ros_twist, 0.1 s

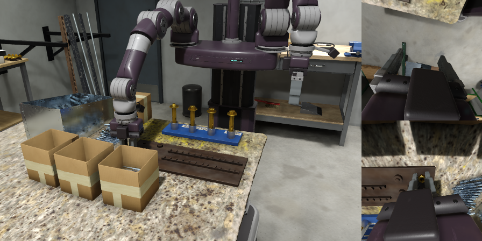R 598 -175 22, 1 0 -100, 18 -98 0, 18. L 388 305 215, 0 0 -100, -100 0 0, 94. Base. Camera 1328 311 509, -85 -35 -39, -37 93 -2

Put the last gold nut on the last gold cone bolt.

right_twist: {linear: {x: 0.003, y: -0.003, z: 0.035}, angular: {x: 0.00, y: 0.00, z: 0.00}}
right_gripper: {position: 0.010}
left_twist: {linear: {x: 0.000, y: 0.000, z: 0.000}, angular: {x: 0.00, y: 0.00, z: 0.00}}
left_gripper: {position: 0.094}
cmd_vel: {linear: {x: 0.000, y: 0.000}, angular: {z: 0.00}}
